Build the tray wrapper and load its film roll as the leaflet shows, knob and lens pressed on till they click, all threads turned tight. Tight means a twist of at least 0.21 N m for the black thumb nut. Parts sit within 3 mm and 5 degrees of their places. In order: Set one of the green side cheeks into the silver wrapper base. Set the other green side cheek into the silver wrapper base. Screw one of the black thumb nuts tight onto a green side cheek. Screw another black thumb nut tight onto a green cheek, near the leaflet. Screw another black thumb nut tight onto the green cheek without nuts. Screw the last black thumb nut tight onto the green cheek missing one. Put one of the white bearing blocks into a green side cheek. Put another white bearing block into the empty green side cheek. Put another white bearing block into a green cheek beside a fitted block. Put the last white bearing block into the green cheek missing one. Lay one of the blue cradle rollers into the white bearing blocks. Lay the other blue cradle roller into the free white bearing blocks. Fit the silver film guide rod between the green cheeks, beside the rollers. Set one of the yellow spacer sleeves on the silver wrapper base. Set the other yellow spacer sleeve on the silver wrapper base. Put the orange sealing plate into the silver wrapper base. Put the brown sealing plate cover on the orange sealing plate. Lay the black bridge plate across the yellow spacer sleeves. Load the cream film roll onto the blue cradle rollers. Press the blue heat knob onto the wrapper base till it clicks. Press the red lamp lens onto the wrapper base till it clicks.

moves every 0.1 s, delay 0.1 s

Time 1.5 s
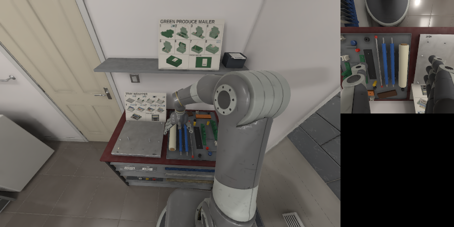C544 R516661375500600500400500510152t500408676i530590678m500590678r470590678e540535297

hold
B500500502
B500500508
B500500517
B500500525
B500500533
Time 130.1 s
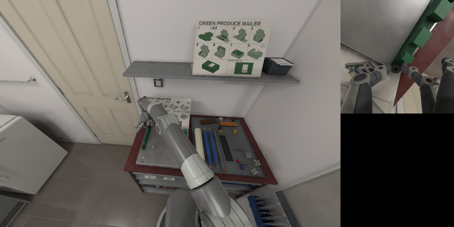C544 R451707422500600500405500469021t500473675i530614665m500518677r470610669e498607340

R500500500499540500500i500492505r500499500
R500500500499539500500i500492505
R500500499500539500500t500511496i500493504m500484494
R500499499500530500500t500505499i500499501m500493498r500501500
R500499499500517500500t500499500i500504497m500499500
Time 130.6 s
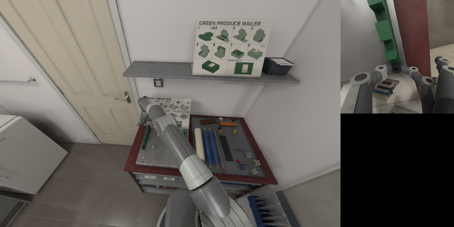C544 R451707422500600500409500542021t500474675i530603673m500519677r470608670e496608339

R500500499500496500500t500498500i500505497m500501500r500499501
R500500499500474500500t500498500m500501500r500499501
R500500499500463500500
R501499500500460500500t500499500
R501499500500460500500
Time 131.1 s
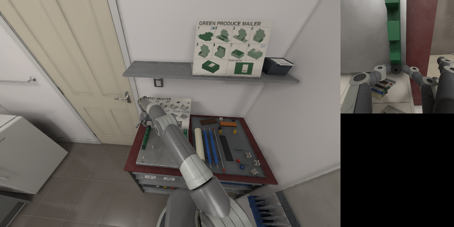C544 R451707422500600500401500510026t500471676i530608670m500521678r470608670e497608340

R501500500500461500500
R501500500500461500500t500501500i500507495m500504500r500507495
R501500500500461500500i500517487m500501500r500514489
R500500499500470500500r500517487
R499500499500483500500t500503499i500509493m500494498r500512490
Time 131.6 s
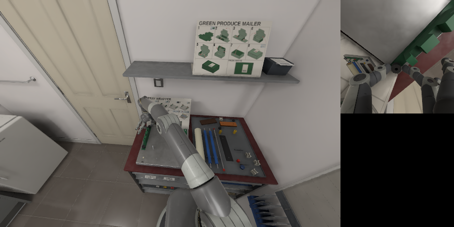C544 R451707422500600500420500440028t500471676i530618662m500522678r470614666e499608341

R499500500500504500500t500508498i500496503m500486496r500504496
R500500500500526500500t500513496i500492506m500481493r500496503
R500500500500537500500i500492506r500493505
R500500500500540500500t500513496i500492506m500483494r500495504
R500500500500540500500i500492505r500497502
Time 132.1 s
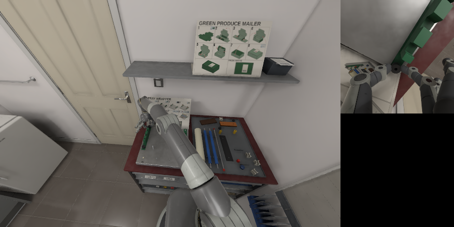C544 R451707422500600500405500469021t500473675i530616664m500518676r470611668e498608341

R500500500500539500500i500492505r500499500
R500500500500539500500i500492505r500499501
R500500499500539500500t500511497i500493504m500484494r500497502
R500500499500531500500t500505499i500499500m500493498r500499501
R500500499500518500500t500499500i500505497m500500501r500501500
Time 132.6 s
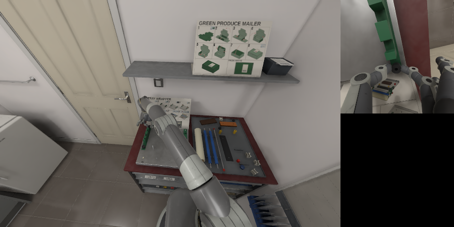C544 R451707422500600500409500542021t500474675i530604671m500518677r470608670e496608339

R500500499500508500500t500498500m500501500
Rm500501500
R500500499
R500500499500500500500m500500499
hold
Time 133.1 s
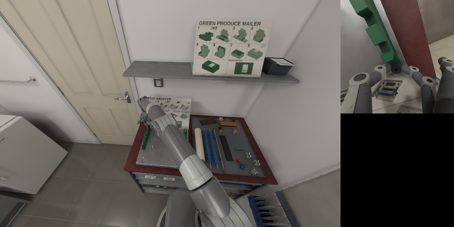C544 R451707422500600500415500552026t500472676i530609668m500521678r470608670e496608339

hold
R501499500500488500500
R501499500500471500500
R500500500500462500500
R500500499500461500500t500502500
R501500499500461500500
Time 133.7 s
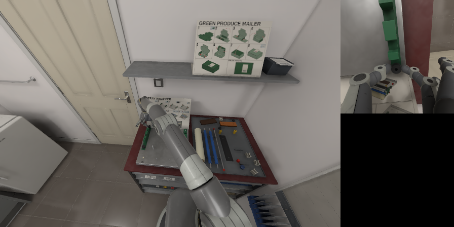C544 R451707422500600500402500518026t500472675i530609668m500521677r470608671e497608340

R501499500500460500500
R500500500500460500500t500503499
R500500500500461500500t500501500i500511492m500502501r500510492
R500500500500470500500t500503499i500514490m500498500r500516487
R499500500500483500500t500508498i500506496m500490497r500512491
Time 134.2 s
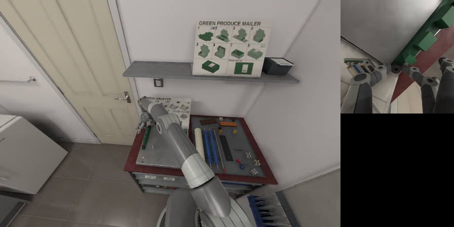C544 R451707422500600500417500444025t500473675i530612667m500521677r470609670e499607341

R499500499500504500500t500513496i500494504m500482494r500504497
R499500499500526500500t500513496i500492506m500483494r500497502
R499500500500537500500t500514496i500492506m500483494r500493505
R500500500500540500500i500492505r500493505
R500500500500540500500i500492505r500492505
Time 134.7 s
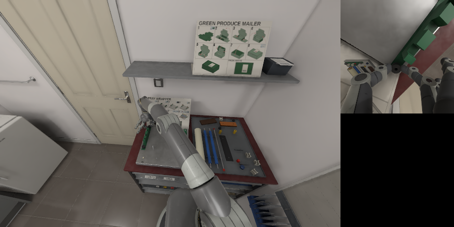C544 R451707422500600500408500461021t500474675i530613666m500518677r470614666e499608341

R500500500500540500500t500512496i500492505m500484494r500493505
R500500500500540500500t500511496i500492505m500485494r500494504
R500500499500539500500t500510497i500493504m500487495
R500500499499530500500t500504499i500499500m500494498r500499500
R500500499499518500500t500499500i500505497m500499500r500503498
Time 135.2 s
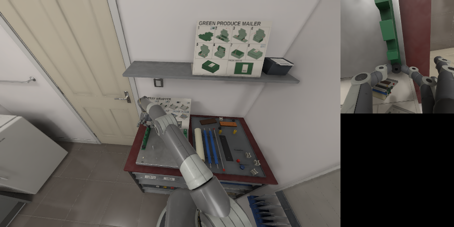C544 R451707422500600500407500537021t500475675i530601674m500519677r470604673e497608339

R500500499500496500500t500498500m500501500
R500500499500474500500t500497500m500502500
R501500500500463500500
R501500500500460501500
R501499500500460501500
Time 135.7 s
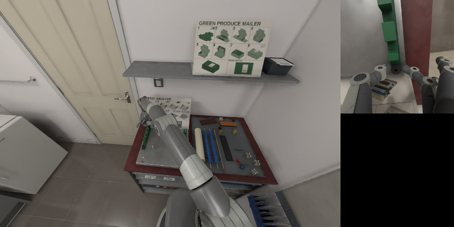C544 R451707422500600499402500518027t500471676i530605671m500521677r470607671e497609340

R501499500501461500500
R501500500501461500500t500502500i500508495m500503500r500507495
R501500500500461500500t500501500i500519486m500500501r500518486
R500500500500470500500t500505500i500518487
R500500499500482500500t500502500i500511492m500498500r500510492
